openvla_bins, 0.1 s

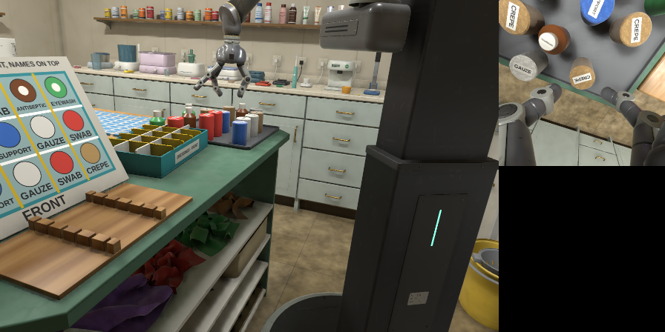R -76 -289 1355, -6 94 32, -100 -5 -3, 55, tips 0 -41 176, 30 124 157, 0 38 178, -30 125 157. Base. Camera 1109, 5 -94 -33

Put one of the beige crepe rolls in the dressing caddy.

127 133 130 128 128 128 92 128 128 128 128 128 128 128 128 128 128 128 128 128 128 128
